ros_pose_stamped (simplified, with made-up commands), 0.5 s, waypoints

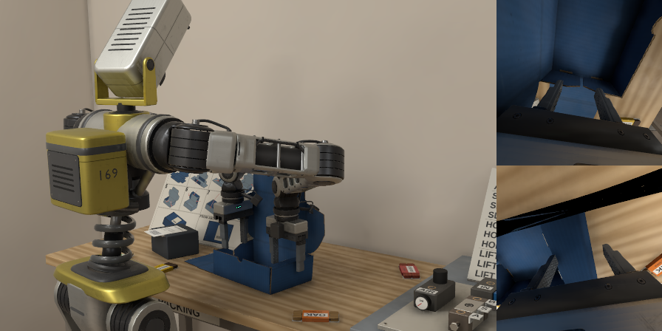R 444 -106 66, 1 0 -100, -4 -100 0, 85. L 455 114 79, 1 0 -100, -100 4 -1, 60. Base. Camera -778 -1269 617, 67 72 -17, 73 -69 -2
right_pose: {position: {x: 0.4442, y: -0.1057, z: 0.0656}, orientation: {x: -1.000, y: 0.018, z: -0.003, w: 0.002}}
right_gripper: {position: 0.0851}
left_pose: {position: {x: 0.4547, y: 0.1136, z: 0.0786}, orientation: {x: -0.694, y: 0.720, z: -0.005, w: 0.004}}
left_gripper: {position: 0.0601}
base: {forward: 0.0000, left: 0.0000, turn_left: 0.000}

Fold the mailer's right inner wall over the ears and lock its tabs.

right_pose: {position: {x: 0.4442, y: -0.1079, z: 0.0606}, orientation: {x: -1.000, y: 0.018, z: -0.002, w: 0.000}}
right_gripper: {position: 0.0852}
left_pose: {position: {x: 0.4517, y: 0.1142, z: 0.0696}, orientation: {x: -0.694, y: 0.720, z: 0.000, w: 0.000}}
